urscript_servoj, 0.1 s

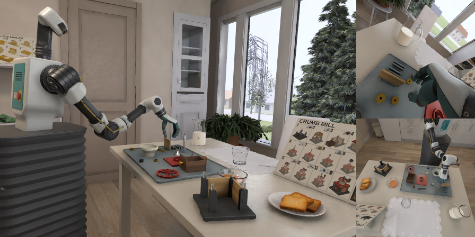R joints 44 -8 79 -24 -85 24, 639 -213 859, 0 0 -100, 90 -44 0, 31, tips 15 24 124, 21 70 125, 4 70 125, -12 70 121, -28 72 109. Torso joints 275. Base. Camera -419 -1216 1143, 74 66 -12, 67 -75 3
servoj([0.7667, -0.1468, 1.3856, -0.4143, -1.4773, 0.4216])
rq_move(173)
set_thumb([0.015, 0.024, 0.124])
set_index([0.021, 0.070, 0.125])
set_middle([0.004, 0.070, 0.125])
set_ring([-0.012, 0.070, 0.121])
set_little([-0.028, 0.072, 0.109])
set_torso([0.275])
set_base([0.000, 0.000, 0.0000])

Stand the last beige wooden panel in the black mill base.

servoj([0.8234, -0.2031, 1.2713, -0.4035, -1.3962, 0.3574])
rq_move(172)
